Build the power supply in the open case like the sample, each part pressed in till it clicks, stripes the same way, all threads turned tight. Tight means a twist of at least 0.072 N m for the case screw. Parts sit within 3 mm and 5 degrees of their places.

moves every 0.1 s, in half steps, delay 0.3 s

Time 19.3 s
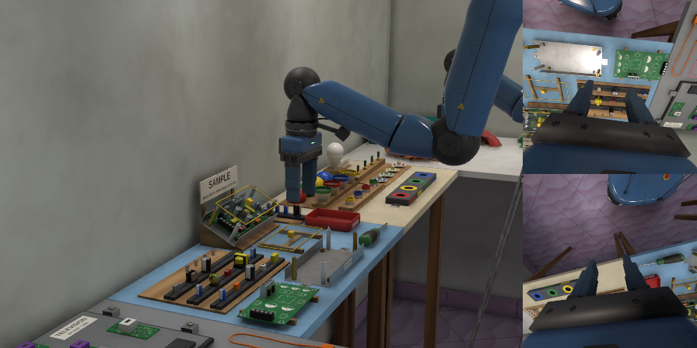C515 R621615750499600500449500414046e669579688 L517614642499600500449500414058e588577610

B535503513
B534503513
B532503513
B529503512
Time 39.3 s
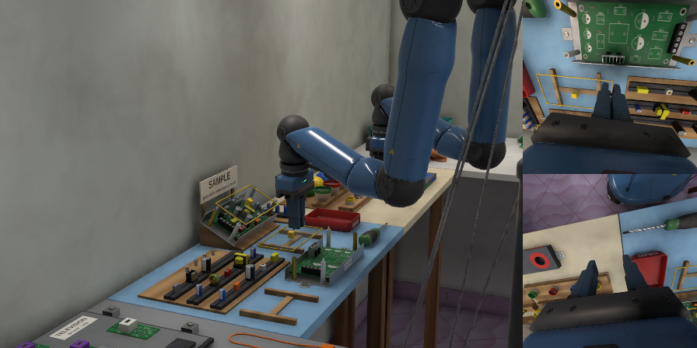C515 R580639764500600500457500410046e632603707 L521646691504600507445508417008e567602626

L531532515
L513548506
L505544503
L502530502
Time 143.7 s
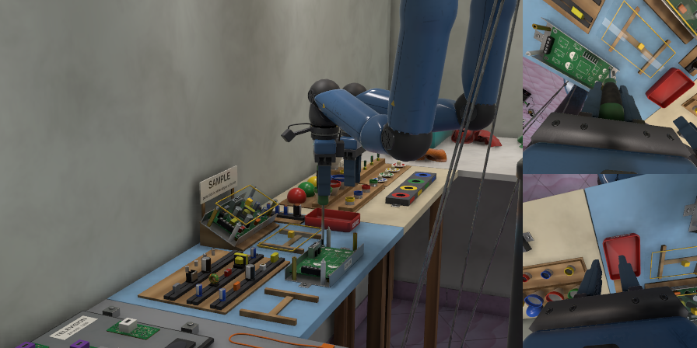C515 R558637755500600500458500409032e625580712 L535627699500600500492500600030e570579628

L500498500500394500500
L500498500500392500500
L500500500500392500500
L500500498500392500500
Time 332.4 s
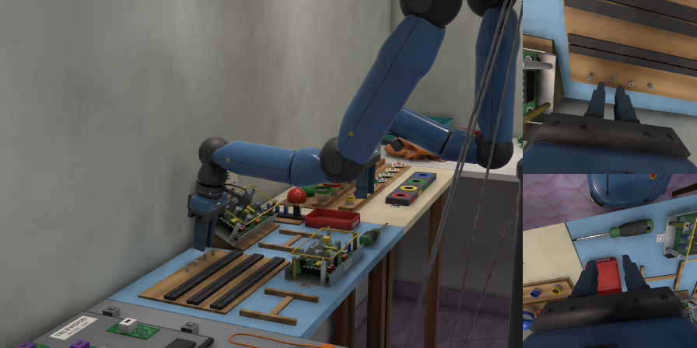C515 R566639737499600499457499410045e636603706 L462656683484598508457500410020e540592638

R540498580
R529498560502498498500
R517498538
R507498519
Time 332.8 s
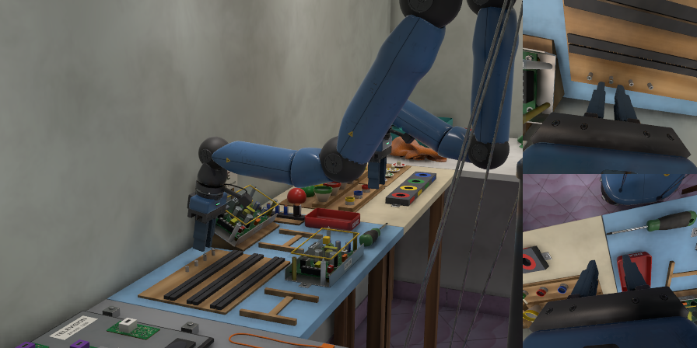C515 R576638757499600499457499410045e633603706 L462656683484598508457500410020e540592638

hold
R500500500
hold
L500500500
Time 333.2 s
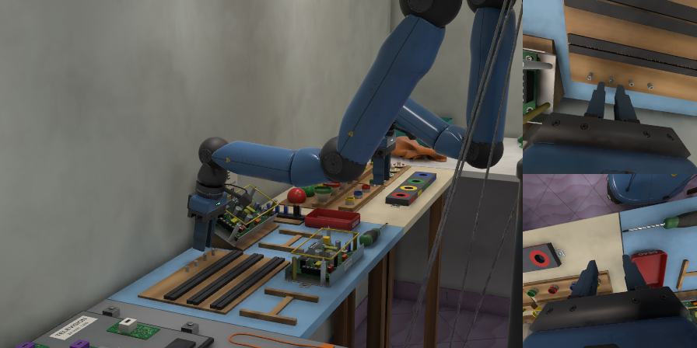C515 R579638765500600499458499409045e631603708 L462656683484598508457500410020e540592638

L500508500
L500516500
L500518498
L498514498
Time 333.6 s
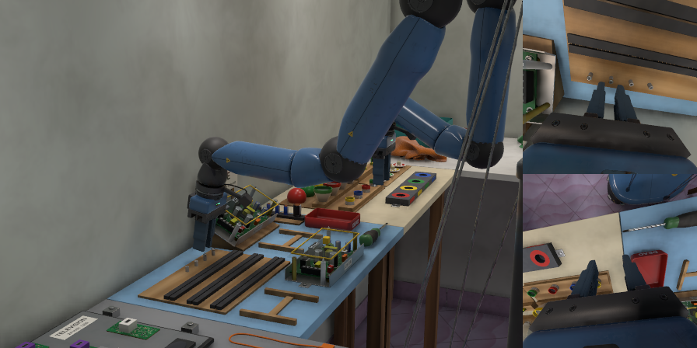C515 R579638765500600500458500409045e631603708 L462656683484598508457500410020e540592638

L500508500
hold
hold
L500498500500500500480
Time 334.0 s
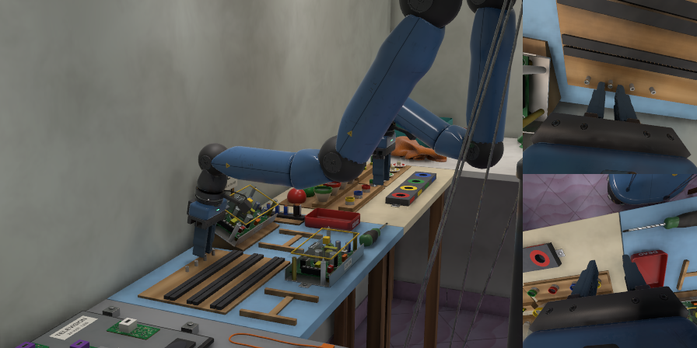C515 R579638765500600500458500409045e631603708 L462660683484598508457500410020e539592638

hold
hold
hold
hold
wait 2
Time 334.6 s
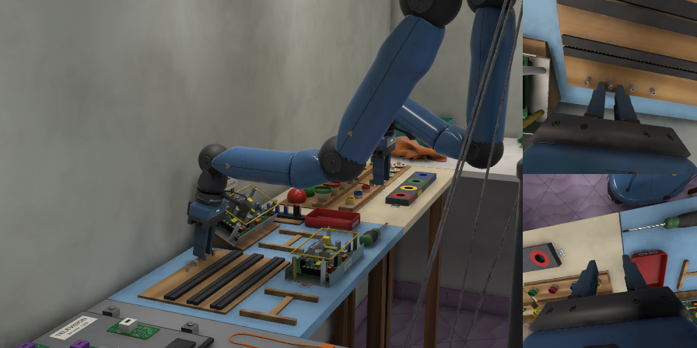C515 R579638765500600500458500409045e631603708 L462660683484598508457500410014e539592638

hold
L500488500
L500472500
L504450499
L514436502
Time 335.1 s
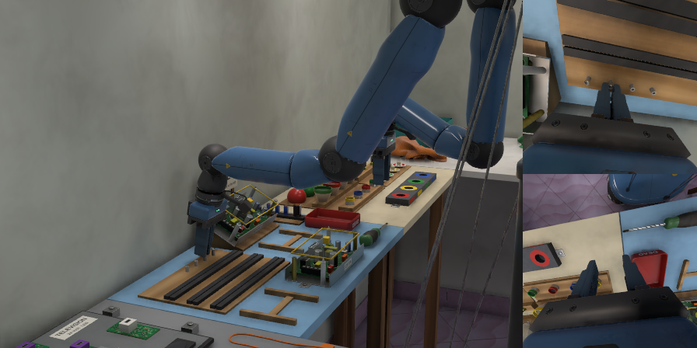C515 R579638765500600500458500409045e631603708 L462660683484598508457500410008e539592638

L544444507
L575462509
L591482511
L598494514
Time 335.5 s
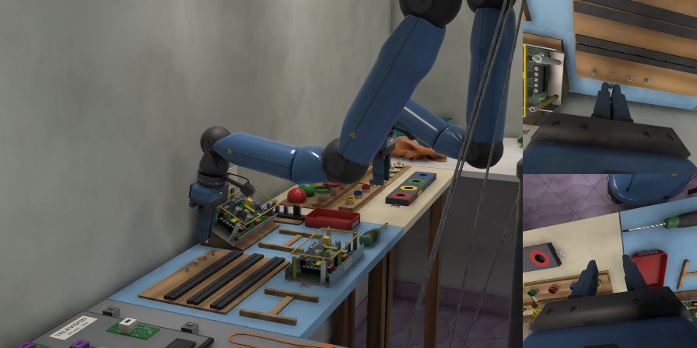C515 R579638765500600500458500409045e631603708 L465648684484598508457500410008e541593637

L600498515
L600498513
L598498514
L598498514
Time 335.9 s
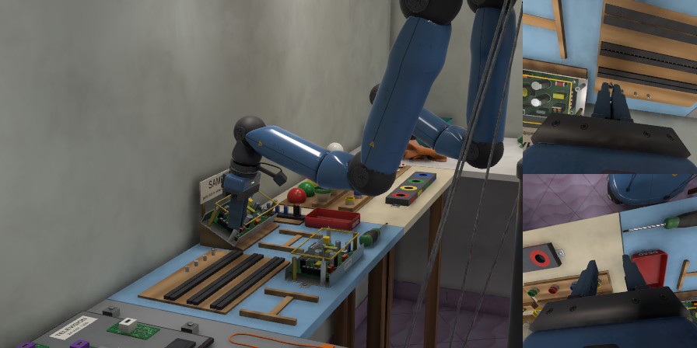C515 R579638765500600500458500409045e631603708 L485644687484598508457500410008e554598633

L598498514
L598498514500498498500
L598498514
L598498514
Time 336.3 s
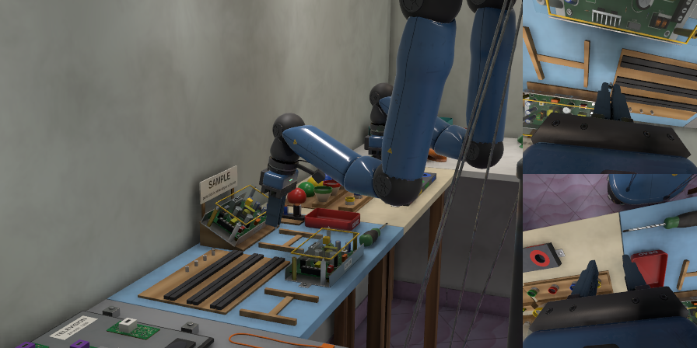C515 R579638765500600500458500409045e631603708 L507644690484598507457500410008e566602627

L598498514
L596498514
L590498513
L577498513
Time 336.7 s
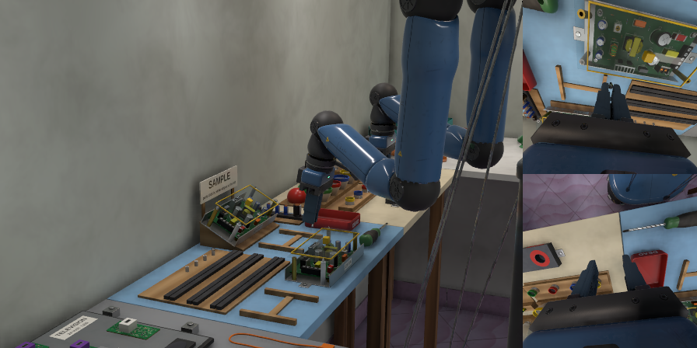C515 R579638765500600500458500409045e631603708 L529643693484598507458500409008e573603620

L559502510
L539504505
L523510502
L511516502
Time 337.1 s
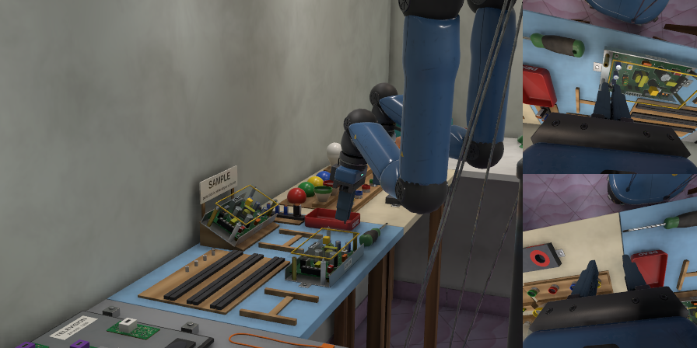C515 R579638765500600500458500409045e631603708 L547643696484598507458500409008e576603616

L504512501
hold
hold
hold
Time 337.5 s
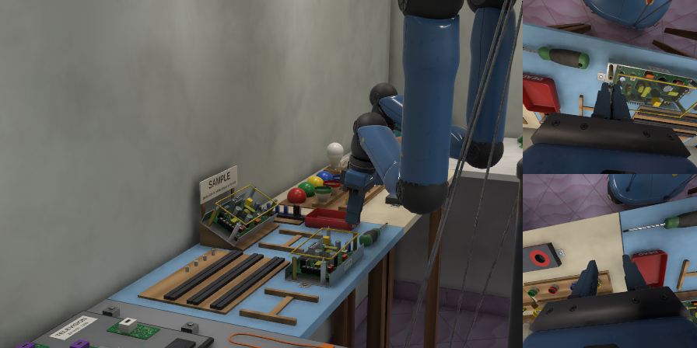C515 R579638765500600500458500409045e631603708 L552645696485599507458500409008e576603615

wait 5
L500508500
L500516500
L500518500
L500514500
L500510500
